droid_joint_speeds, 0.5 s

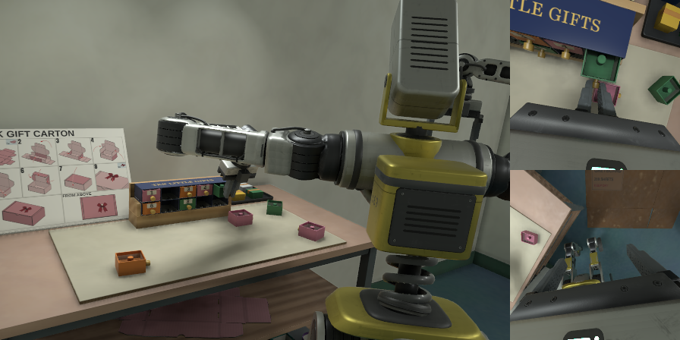R joints 147 46 -116 107 -49 96 -125, 352 -197 342, 0 0 -100, 0 -100 0, 110. L joints 102 84 -107 119 -115 78 -103, 412 417 109, 32 25 -92, 61 -79 0, 12. Torso joints 370. Base. Camera -832 280 490, 97 5 -23, 7 -99 9

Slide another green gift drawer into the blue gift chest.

[-0.01, 0.01, 0.00, 0.01, -0.01, -0.01, 0.00, 0.00, 0.06, -0.11, -0.10, -0.29, 0.06, -0.12, -0.16, 1.00, 0.005, 0.000, 0.000, 0.000]
